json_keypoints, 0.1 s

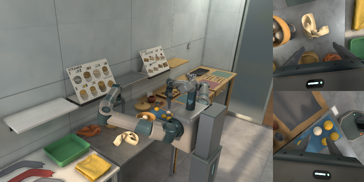R 498 -415 108, -1 1 -100, -73 68 1, 70. L 595 208 206, 0 0 -100, 0 100 0, 128. Base. Camera -549 1257 1126, 61 -68 -40, -74 -67 1
{"right": {"points": [498.9, -415.7, 227.6, 531.3, -445.5, 107.2, 465.1, -384.3, 108.0]}, "left": {"points": [595.4, 207.9, 326.0, 595.0, 282.0, 206.1, 595.2, 134.0, 206.0]}, "base": [0.0, 0.0, 0.000]}

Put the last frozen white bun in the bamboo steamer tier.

{"right": {"points": [497.7, -427.9, 198.0, 530.5, -458.3, 77.9, 464.3, -397.1, 78.1]}, "left": {"points": [595.5, 208.1, 325.9, 595.1, 282.1, 205.9, 595.3, 134.1, 205.9]}, "base": [0.0, -0.1, 0.000]}
